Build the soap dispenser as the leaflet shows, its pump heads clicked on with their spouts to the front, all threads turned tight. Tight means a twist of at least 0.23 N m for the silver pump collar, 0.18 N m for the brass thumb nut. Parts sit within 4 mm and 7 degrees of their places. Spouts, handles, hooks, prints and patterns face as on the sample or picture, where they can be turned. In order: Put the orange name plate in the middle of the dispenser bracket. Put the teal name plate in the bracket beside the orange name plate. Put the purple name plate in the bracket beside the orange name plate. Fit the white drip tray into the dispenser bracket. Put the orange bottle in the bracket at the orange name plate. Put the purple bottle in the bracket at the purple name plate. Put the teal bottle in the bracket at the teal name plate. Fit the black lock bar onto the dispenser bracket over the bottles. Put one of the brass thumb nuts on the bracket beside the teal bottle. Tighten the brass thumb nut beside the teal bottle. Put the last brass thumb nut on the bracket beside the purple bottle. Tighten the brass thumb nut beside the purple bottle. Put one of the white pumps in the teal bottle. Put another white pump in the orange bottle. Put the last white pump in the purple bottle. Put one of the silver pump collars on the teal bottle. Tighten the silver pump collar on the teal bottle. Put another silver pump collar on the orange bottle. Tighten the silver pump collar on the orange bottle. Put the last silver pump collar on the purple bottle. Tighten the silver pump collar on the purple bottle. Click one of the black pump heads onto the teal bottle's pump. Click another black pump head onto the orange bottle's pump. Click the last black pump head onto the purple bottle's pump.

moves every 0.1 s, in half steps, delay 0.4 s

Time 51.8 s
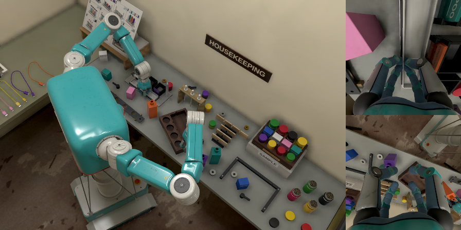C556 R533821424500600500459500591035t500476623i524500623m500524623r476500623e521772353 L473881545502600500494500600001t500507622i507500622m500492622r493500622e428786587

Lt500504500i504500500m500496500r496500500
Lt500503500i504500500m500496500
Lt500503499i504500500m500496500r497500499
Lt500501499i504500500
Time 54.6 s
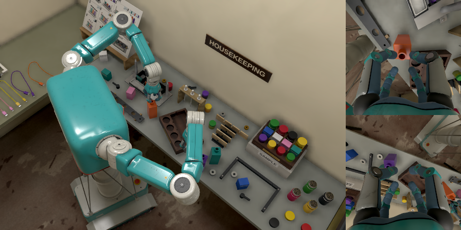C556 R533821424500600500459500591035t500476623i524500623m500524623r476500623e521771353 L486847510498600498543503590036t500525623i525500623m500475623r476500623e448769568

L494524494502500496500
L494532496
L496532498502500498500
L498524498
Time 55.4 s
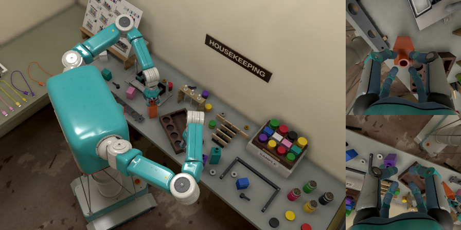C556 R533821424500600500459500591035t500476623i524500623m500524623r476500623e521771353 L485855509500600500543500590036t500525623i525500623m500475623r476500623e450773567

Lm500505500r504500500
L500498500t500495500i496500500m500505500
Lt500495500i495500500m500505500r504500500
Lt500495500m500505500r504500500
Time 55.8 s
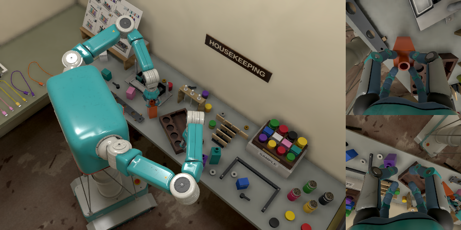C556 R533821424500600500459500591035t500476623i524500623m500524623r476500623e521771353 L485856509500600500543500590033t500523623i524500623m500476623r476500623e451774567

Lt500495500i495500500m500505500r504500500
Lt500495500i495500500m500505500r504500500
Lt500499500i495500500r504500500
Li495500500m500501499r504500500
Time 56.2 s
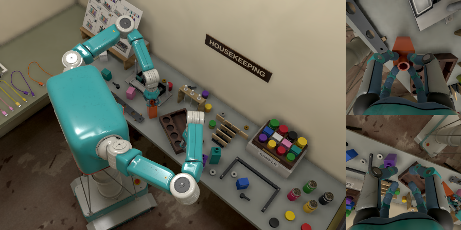C556 R533821424500600500459500591035t500476623i524500623m500524623r476500623e521771353 L485856509500600500543500590023t500518623i520500623m500481623r480500623e451774567

Lt500498499i499500500m500503499r501500500
Lt500488494i487500492m500515492r512500493
Lt500479488i475500483m500527483r524500484
Lt500474483i467500475m500535474r532500476
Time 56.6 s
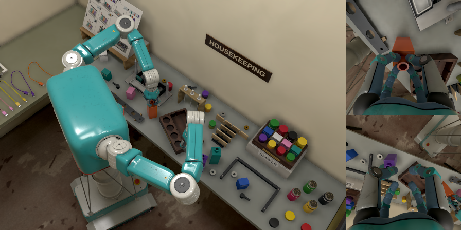C556 R533821424500600500459500591035t500476623i524500623m500524623r476500623e521771353 L485856509500600500543500590019t500516624i516500624m500483624r484500623e451774567

Lt500476484i469500477m500534475r530500478
hold
hold
L500484500498500502500
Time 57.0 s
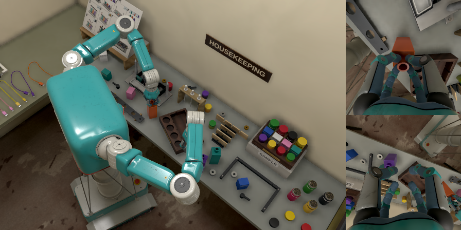C556 R533821424500600500459500591035t500476623i524500623m500524623r476500623e521771353 L485856509500600500543500590015t500514623i515500622m500485623r486500622e451774567

L500466502
L500448502498502502500
L498432502
L499412510500500500500
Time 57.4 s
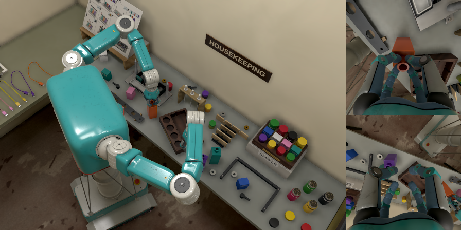C556 R533821424500600500459500591035t500476623i524500623m500524623r476500623e521771353 L485854510500600499543501590015t500514623i514500622m500485623r486500622e450774567

L497400524500498500500
L495410552500488500500
L496430582500478500500
L495462602500470500500
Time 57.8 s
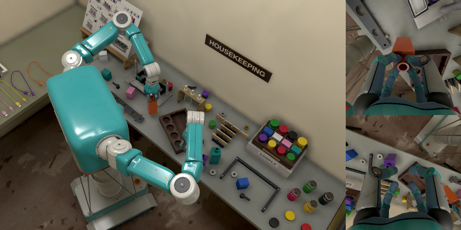C556 R533821424500600500459500591035t500476623i524500623m500524623r476500623e521771353 L485841511499600499544502590015t500514623i514500622m500485623r486500622e446766569

L494490612502468502500e434498545
L494508616502468502500e438506539
L494512616500468500500
L492518614500468500500
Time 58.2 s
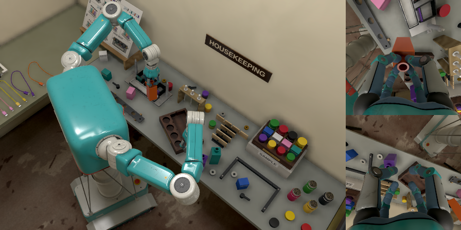C556 R533821424500600500459500591035t500476623i524500623m500524623r476500623e521771353 L485826527500600498530502595015t500514623i514500622m500485623r486500622e433760578

L493526604502470500500
L494544578502478500500
L497556548502490500500
L499550524502496500500
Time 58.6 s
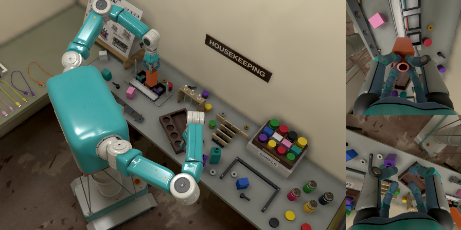C556 R533821424500600500459500591035t500476623i524500623m500524623r476500623e521771353 L484829553499600498506502600015t500514623i514500622m500485623r486500622e420762586

L500534506
L498516498
hold
L498498498
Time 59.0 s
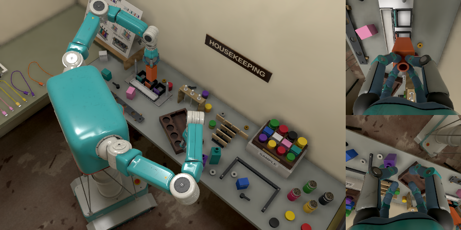C556 R533821424500600500459500591035t500476623i524500623m500524623r476500623e521771353 L483841566499600499495501600015t500514623i514500622m500485623r486500622e417768589

hold
hold
L496502498
L496506498502500498500
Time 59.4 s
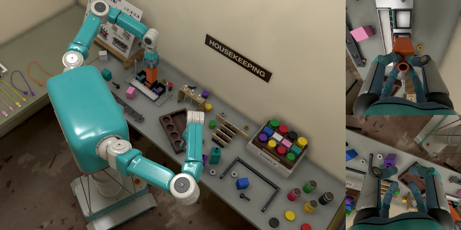C556 R533821424500600500459500591035t500476623i524500623m500524623r476500623e521771353 L483843566499600499495500600015t500514623i514500622m500485623r486500622e417769589

L496508498
L496508498
L496508498
L498508500
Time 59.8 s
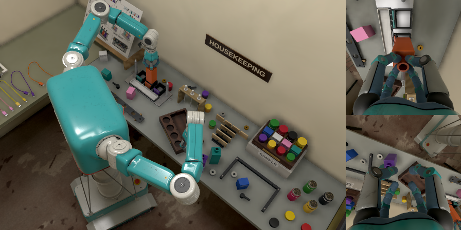C556 R533821424500600500459500591035t500476623i524500623m500524623r476500623e521771353 L483844565499600500495500600015t500514623i514500622m500485623r486500622e417770589

L498508500
L498508500
L498508498
L500508498
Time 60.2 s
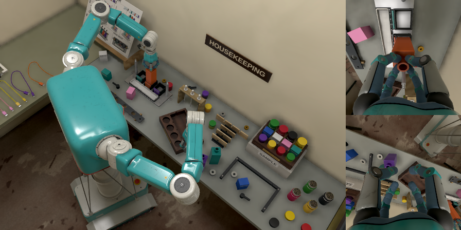C556 R533821424500600500459500591035t500476623i524500623m500524623r476500623e521771353 L482847565500600500495500600015t500514623i514500622m500485623r486500622e417771589

L500508500
L498508500
L498506500
L498506498
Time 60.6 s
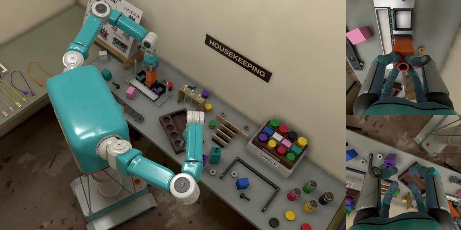C556 R533821424500600500459500591035t500476623i524500623m500524623r476500623e521771353 L482850565500600500495500600015t500514623i514500622m500485623r486500622e418772589

L500508498
L498510500
L498508500
L498508500
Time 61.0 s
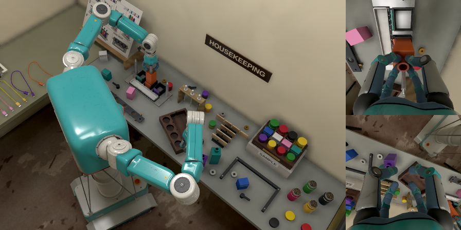C556 R533821424500600500459500591035t500476623i524500623m500524623r476500623e521771353 L482851565500600500495500600015t500514623i514500622m500485623r486500622e418773589

L498508500e504498498
L498504498
L498502498
hold
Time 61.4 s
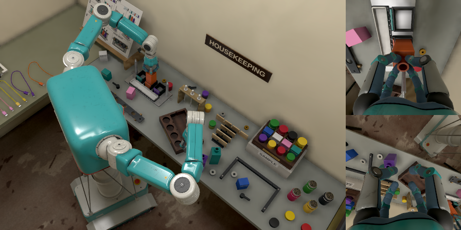C556 R533821424500600500459500591035t500476623i524500623m500524623r476500623e521771353 L482854565500600500495500600015t500514623i514500622m500485623r486500622e419774590

hold
L500498500
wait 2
L498498498
hold
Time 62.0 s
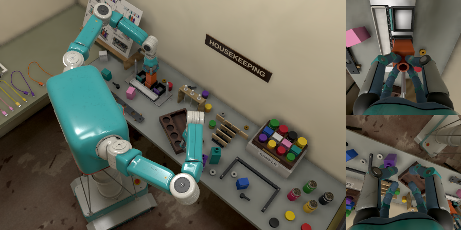C556 R533821424500600500459500591035t500476623i524500623m500524623r476500623e521771353 L482854565500600500495500600015t500513623i514500622m500485623r486500622e419773589

hold
Lt500483490i477500486m500525485r522500487
Lt500495498i493500497m500508497r507500497
Lt500501500i501500500m500499500r499500500
Lt500502500i502500500m500498500r498500500
Lt500503499i503500499m500497499r497500499
Lt500505500i504500500m500496500r496500500
Lt500505500i505500500m500496500r495500500
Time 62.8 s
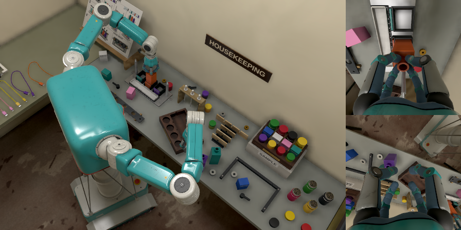C556 R533821424500600500459500591035t500476623i524500623m500524623r476500623e521771353 L482854565500600500495500600019t500516623i517500623m500483623r484500622e419773589

Li503500501r497500501
R500500500t500499500i501500500m500501500r499500500 L498494500
R510506501 L500484500
R522516503500502500500 L500470500498500502500
R540530508502504498500 L498454500
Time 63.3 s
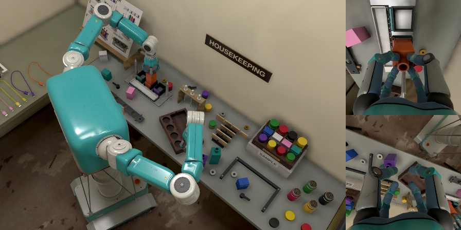C556 R533821424500600500459500591035t500476623i524500623m500524623r476500623e521771353 L482855565500600500495500600027t500520623i520500623m500480623r480500622e419774589

R554542511502504498500 L492440500500502500500
R557554513502504500500 L474426499500506500500
R555566513502504500500 L454416500500512500500t500503500i503500500m500497500r497500500
R540568510500502498500 L432420500500516500500
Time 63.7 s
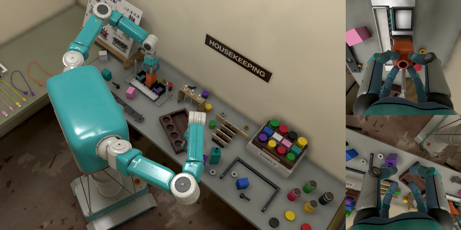C556 R537824425500600500460500592036t500475623i525500623m500525623r475500623e522773354 L482850565499600499495501600029t500521623i521500623m500479623r479500623e418771589

R524562505 L422428500500518500500
R510544503 L424440498498518500500
R502528500 L438452499498516500500
R500514500 L456466500500510502500
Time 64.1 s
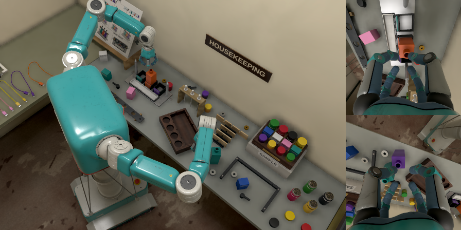C556 R550839427500600500462500593037t500475623i525500623m500525623r475500623e526781359 L473832565499600500503500600033t500523623i523500623m500477623r477500623e406764590

L472478499500506500500
L486488499
R498496498
hold
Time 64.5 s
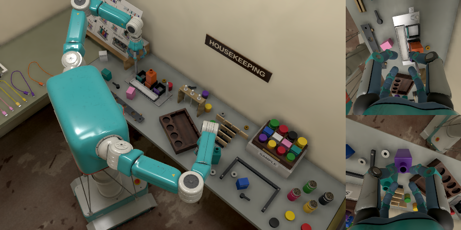C556 R552847428500600500462500593037t500475623i525500623m500525623r475500623e527785360 L461822566500600499513501599035t500524623i524500623m500476623r476500623e392761591

hold
R498506502
R500518502
R500528502
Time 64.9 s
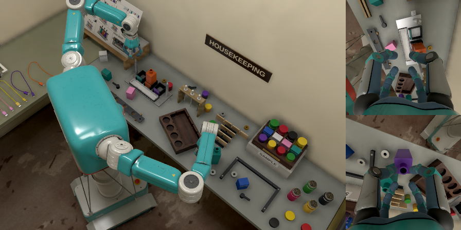C556 R552847428501600500462500593037t500475623i525500623m500525623r475500623e527785360 L458820565500600499515501599035t500524623i524500623m500476623r476500623e390760590

R500534500
R500528500e504506504
R498520500
R498508500
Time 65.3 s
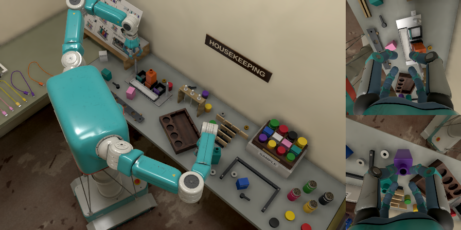C556 R552850428501600500462500593037t500475623i525500623m500525623r475500623e527786360 L458820565500600499515501599035t500524623i524500623m500476623r476500623e390760590

hold
hold
R498498500t500505500i495500500m500495500r505500500
hold
